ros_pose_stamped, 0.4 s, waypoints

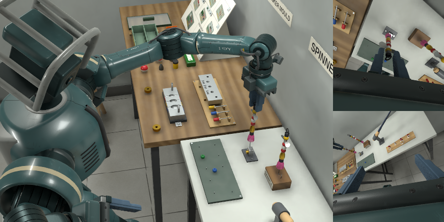R 276 -361 384, 68 35 -65, 9 -91 -40, 110. L 589 241 215, 1 0 -100, 49 -87 1, 21. Base. Camera 366 -790 1044, -4 77 -64, 100 3 -3
right_pose: {position: {x: 0.2763, y: -0.3612, z: 0.3836}, orientation: {x: -0.906, y: 0.034, z: -0.367, w: 0.207}}
right_gripper: {position: 0.1100}
left_pose: {position: {x: 0.5886, y: 0.2413, z: 0.2153}, orientation: {x: 0.967, y: 0.254, z: 0.003, w: 0.003}}
left_gripper: {position: 0.0209}
base: {forward: 0.0000, left: 0.0000, turn_left: 0.000}

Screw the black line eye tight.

right_pose: {position: {x: 0.2764, y: -0.3614, z: 0.3835}, orientation: {x: -0.906, y: 0.034, z: -0.367, w: 0.207}}
left_pose: {position: {x: 0.5885, y: 0.2410, z: 0.2149}, orientation: {x: 0.967, y: 0.256, z: 0.003, w: 0.001}}
left_gripper: {position: 0.0018}
base: {forward: -0.0002, left: -0.0001, turn_left: 0.000}
